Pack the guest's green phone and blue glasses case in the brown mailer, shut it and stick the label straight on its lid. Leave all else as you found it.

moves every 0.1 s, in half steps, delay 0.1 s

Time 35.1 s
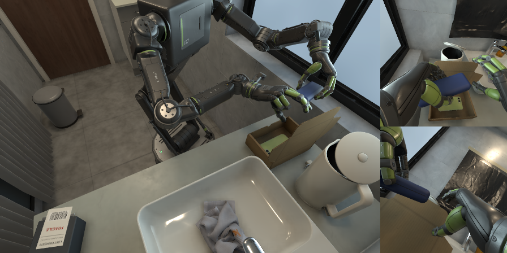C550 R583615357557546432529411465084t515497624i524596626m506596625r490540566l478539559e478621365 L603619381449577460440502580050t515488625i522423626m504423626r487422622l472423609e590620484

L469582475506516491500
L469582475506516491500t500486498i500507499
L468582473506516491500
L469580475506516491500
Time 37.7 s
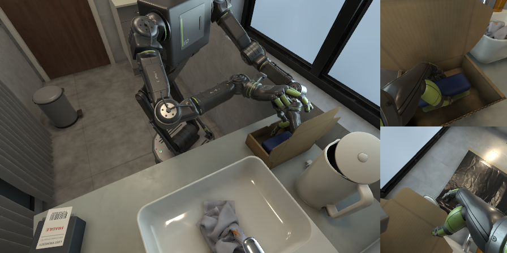C550 R583615357557546432529411465084t515497624i524596626m506596625r490540566l478539559e479621365 L593674369452585478459500591050t515488625i521423625m505423626r488423622l471423609e575629471

hold
hold
hold
hold
Rt500498500i499503500m500501500r500499503l501499501
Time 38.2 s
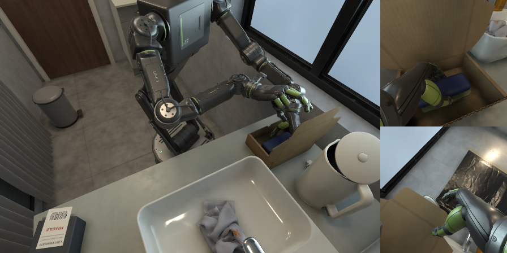C550 R583615357557546432529411465084t515497624i524596626m506596625r490540566l478539559e479621365 L593674369452585477459502591050t516488625i521423625m505423625r489423621l471424609e574629471

Rt500495500i499506500m499504501r499499520l501497511
Rt500492499i498508499m498508500r497520547l500505533
Rt500493499i498506499m498508500r497550551l496535546 Lt500484498i500508499m500504499r498500501l501502500
Rr498561531l491563530
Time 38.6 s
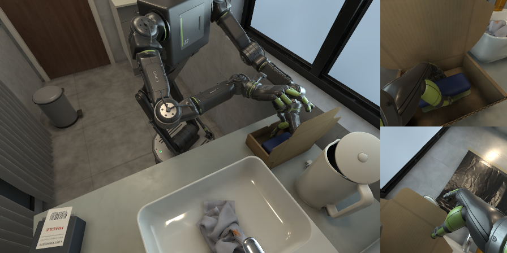C550 R583615357557546432529411465096t515489624i522604625m504604625r488559615l478546596e479621365 L593674369453585477459502591050t516488625i521423625m505423625r489423621l472424609e574629471

Rl493555508
Rm500501500r501521499l499526496
Rr500510498l501508496
Rl500506497
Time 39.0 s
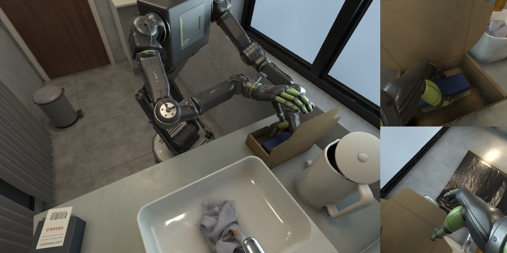C550 R583615357557546432529411465096t515488623i521606624m504606625r488605622l473599605e479621365 L593674369453585477459502591050t516488625i521423625m505423625r488423621l472424609e574629471

Rl499504498
hold
Rl500501500
R508498512t500514502i500490502m500489500r500487500l500493504 Lt500492500i500504500m500502500r499500500l500501500
R525498529m500488500 Lt500501500i500501500m500501500r500501500l500501500
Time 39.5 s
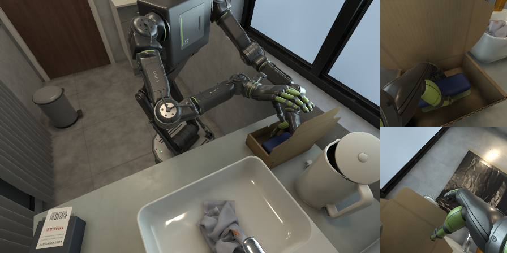C550 R583615357557546432529411465096t515489623i521605624m504606625r487606621l472604602e479621365 L593674369453585477459502591050t516488625i521423625m505423625r488423621l472424609e574629471

R527498533t500506501i500493501m500489500r500489500l500491504 Lt500502500i500498500m500498500r500498500l500498500
R515496519t500502500i500496500l500496502 Lt500503500i500495500m500495500r500495500l500496500
Rm500497500l500498501 Lt500508500i500488500m500488500r499491501l500487500
R498498501i500497500r500499500 Lt499513500i500485500m500485500r498479501l500484498
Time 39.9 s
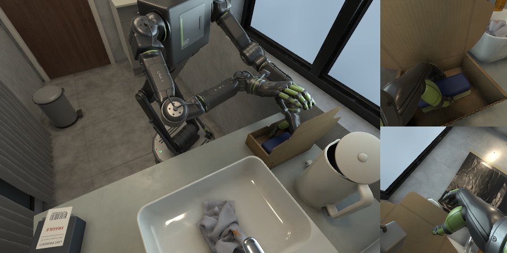C550 R588615362557546432529411465079t515500625i521594626m504593626r487593621l472594607e484622368 L593674369452585477459502591058t516492625i521419626m505419625r489422620l472421609e574629471

Rt500502500i500497500 L498484504t499508500r498478500
Ri500499500m500499500 L498444501r499487499l501495499
Rt500510500i500496500m500496499 L499414503r500499500
Rt500501500i500499500m500499500 L501410509500498500500r500504501
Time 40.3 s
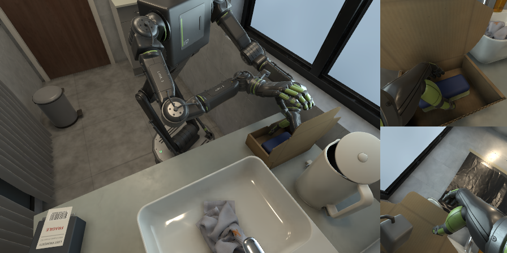C550 R588615362557546432529411465074t515502625i521592626m504591625r487592621l472594608e484622368 L593667369452585478458501591081t515502625i521406626m505406625r487401621l473406607e577628473

Rt500508500i500495500m500498500 L502424521499492503500t500499500l499499499e525492527
Rt500496499i500501499m500502500 L507444539494482506500r500502500l499498499
Ri500502500 L515464550491474508500m499500500
Ri500503500 L522474555489470509500
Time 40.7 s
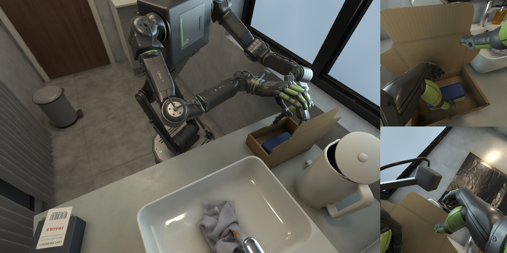C550 R587615362557546432529411465068t515506625i521589625m504590625r487592621l472594608e484622368 L594653375452583471450502586080t515501625i521406626m505406625r487405622l473407608e582631483

L529478550489468509500
Rt500499500 L535482541489466509500
L540482531489466509500
L543482524488466508500
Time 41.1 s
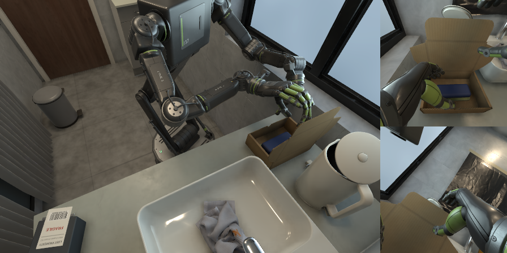C550 R588615362557546432529411465073t515503624i521591626m504591625r487592621l472594608e484622368 L602649384457577453430504571080t515501625i521406626m504406625r487405622l473407608e581637494

L546482518488466508500
L549484513491466508500
L554482505489464509500
L557482495489466509500
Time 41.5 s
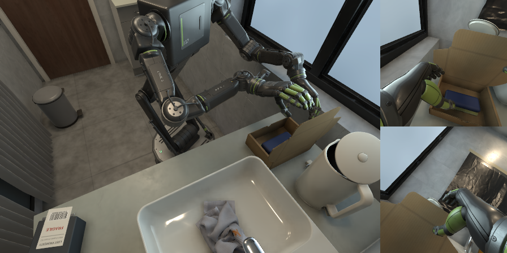C550 R588615362557546432529411465074t515502624i521591626m504591625r487592621l472594608e484622368 L613645387466570437413503550080t515501625i521406626m504406625r487405622l473407608e579640496

L562482488490466507500
L562484480492468506500e503484464
L550488478492476506500e510478472
L529490485495486503500e513480484
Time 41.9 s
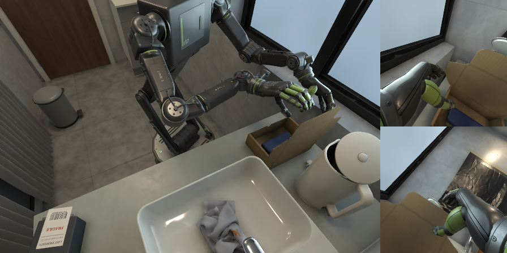C550 R588615362557546432529411465074t515502624i521591626m504591625r487592621l472594608e484622368 L627641383479563425404501528080t515501625i521406626m504406625r487405622l473407608e579637490

L513494494e509488492
L503496501500498500500e502494496
Le501498497
hold
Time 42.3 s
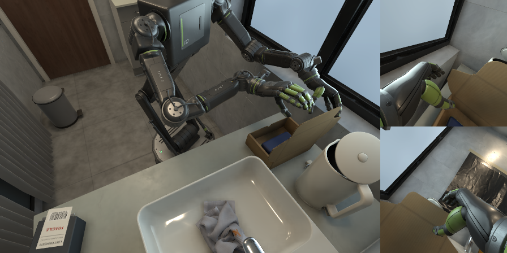C550 R588615362557546432529411465074t515502624i521591626m504591625r487592621l472594608e484622368 L630641381481562423403500523080t515501625i521406626m504406625r487405622l473407608e581635489

hold
hold
hold
L498496501
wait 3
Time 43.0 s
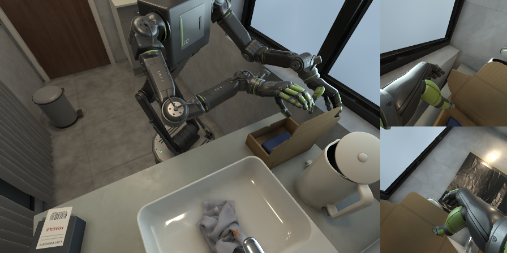C550 R588615362557546432529411465074t515502624i521591626m504591625r487592621l472594608e484622368 L630641381481562424403500523080t515501625i521406626m504406625r487405622l473407608e581636489

R509504477 L499500491t500512498i500492500m500488500r500489500l499488494
R520510455e501488494 L499502481e504484485
R523512448e504486495 L500502476499498498500i500493499r500491500e509480484
R520516458499498498500e503494498 L501502480i500496499e507484486
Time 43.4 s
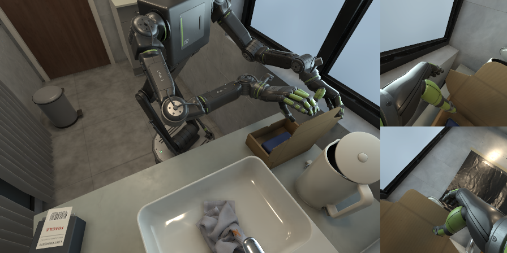C550 R591617354557546432529411465074t515502624i521591626m504591625r487592621l472594608e484620367 L630641377482561423403500523096t515512623i521397625m504395626r487394622l472397603e581633487

R510524479496498498500 L498500489e505492489
R500526500492500496500 L494498499
R493522519485500488500
R489516527478500481500
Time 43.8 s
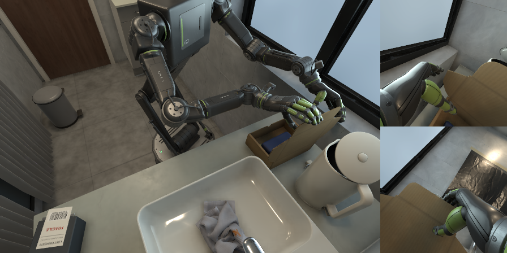C550 R592622352559539429525408471074t515502624i521591626m504591625r487592621l472594608e484623368 L630642376483561423403500522096t515512623i521396625m504394625r487393622l472397603e582633486

R488518529476500478500
R490520528476500478500
R490524528478500481500
R489530527482498483500i500496500
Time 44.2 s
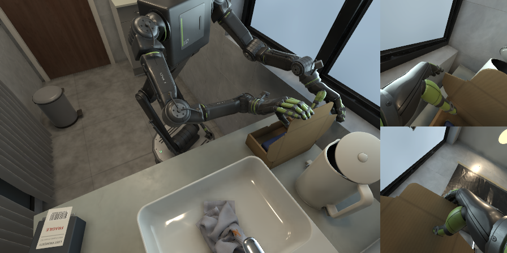C550 R591625358563515424510401488076t515502624i521596625m504591625r487592621l472595607e485629373 L630642376483561423403500522096t515512623i521396625m504394625r487393622l472397603e582633486

R491538523484498487500i500494500l501498501
R493546519489500491500i500492501l501495502e516516523
R493554514i500489502l500494503
R494560509i500486502l500493503
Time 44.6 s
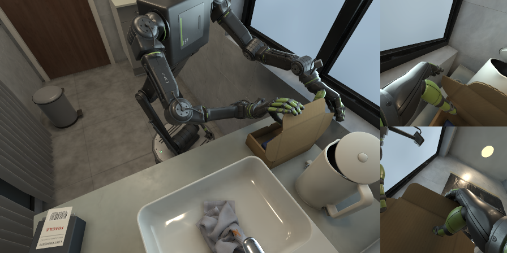C550 R588631363564502423502400498078t515502624i521598624m504592625r487594621l472599605e487633377 L630641377483561423403501522096t515512623i521396625m504394625r487393622l472397603e582632486

R494554506510500508500i500486502r500497501l500492504
R494540509515500512500i500490501r500499500l500493503
R491530508517500515500 L497494502500500500500
R492524506518500517500l500501500
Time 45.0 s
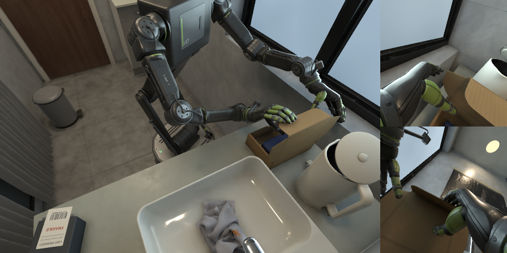C550 R588641365564513424509401490073t515502624i521589626m504592625r487592622l473589609e485636379 L630642376482562423403500523096t515512623i521396625m504394625r487393622l472397603e582632486

R496516501516500513500i500495500l500504499
R499510498510500508500l500504498
Rl500502499
Ri500497500
